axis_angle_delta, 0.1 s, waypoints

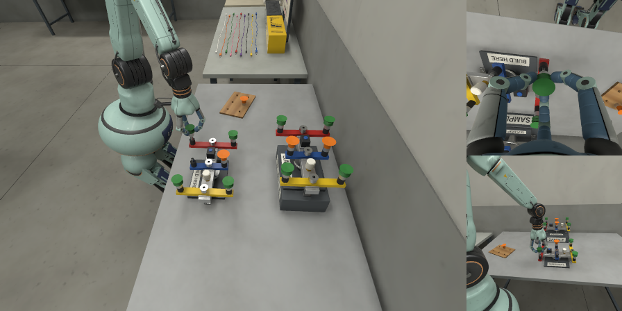R 228 -214 152, 0 -1 -100, 39 92 0, 26, tips 0 -22 145, 18 10 145, -18 10 145. Base. Camera 455 -877 723, -7 68 -73, 100 7 -3

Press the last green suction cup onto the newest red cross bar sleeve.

position: -0.2 -0.2 -0.4; rotation: 0.55 -0.84 0.00 0.3; gripper: 1.0; thumb: 0.0 1.7 -0.8; index: -2.2 -1.3 -1.4; middle: 2.2 -1.3 -1.4
